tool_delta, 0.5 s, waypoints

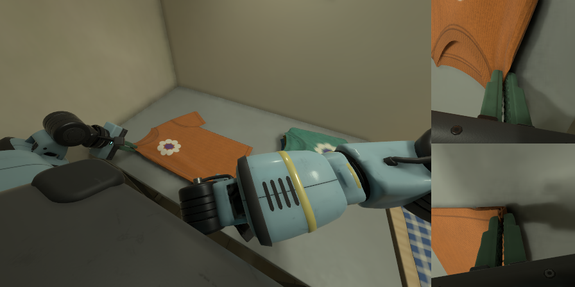R 25 427 164, 22 88 42, -42 47 -77, 4. L -322 429 354, 24 87 42, -41 49 -77, 4. Base. Head 29 49. Camera 1252, 0 75 66, 100 0 0

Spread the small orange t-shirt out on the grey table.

R500501497501500500522 L500500498500500500521 E500500
